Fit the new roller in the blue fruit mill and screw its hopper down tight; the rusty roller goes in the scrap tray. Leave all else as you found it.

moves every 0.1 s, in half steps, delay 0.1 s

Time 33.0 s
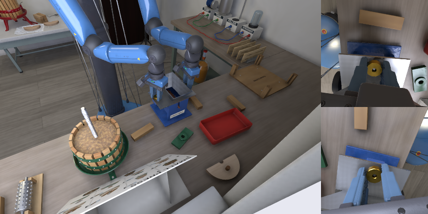C546 R501641399500600500413500549027e429592432 L542641422500600500550500413027e496592487

R500500500500392500500 L498498500500390500500
R500500500500390500500 L498498500500392500500
R500500500500390500500 L498498500500392500500
R500500500500390500500 L498498500500390500500
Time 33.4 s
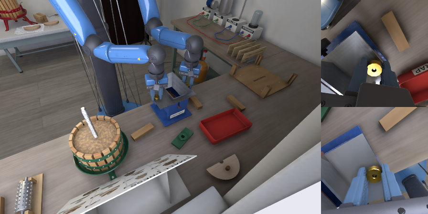C546 R501641399500600500405500469027e429592432 L542641422500600500598500478027e496592487

R500500500500398500510 L498498500500398500510
R500500500500436500507 L498498500500436500507
hold
hold
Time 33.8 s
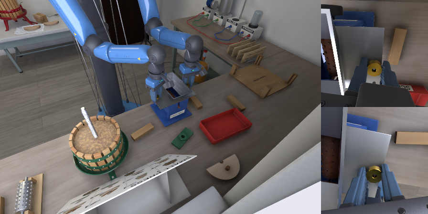C546 R501641399499600500439500421032e429592432 L541641422500600500593500537027e496592488

R500500500500500500500 L500500500500500500500
hold
R500500500500508500500 L500500500500508500500
R500500500500546500500 L500498500500546500500
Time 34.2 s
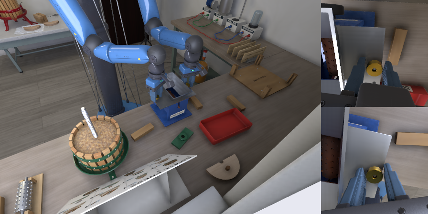C546 R502641399499600500439500421034e430592432 L541641422500600500593500536034e496592487

R500498500500588500500 L500498500500588500500
R498498500500606500500 L500500500500606500500
R498500500500608500500 L500500500500608500500
R500500500500610500500 L500498502500610500500
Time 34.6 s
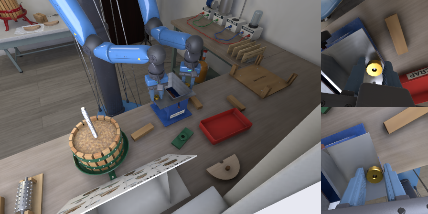C546 R501641399500600501403500474034e429592432 L541641422500600500596500473034e496592487

R500500500500610500500 L500498502500610500500
R500498502500610500500 L500500500500608500500
R500498502500608500500 L498500500500608500500
R500500500500608500500 L498500500500610500500
